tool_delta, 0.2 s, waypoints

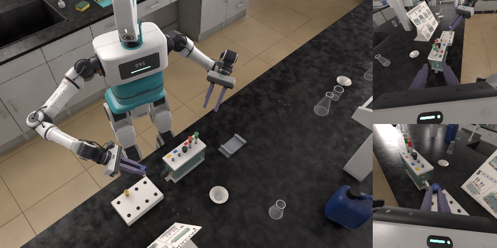R -184 1203 677, 81 59 -1, -1 0 -100, 14. L 126 1113 972, -35 57 -74, -90 0 43, 46. Base. Camera 1357, 1 79 62, 100 -1 0

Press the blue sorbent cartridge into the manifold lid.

R583467508500500500486 L500500500499500500500 B500500500
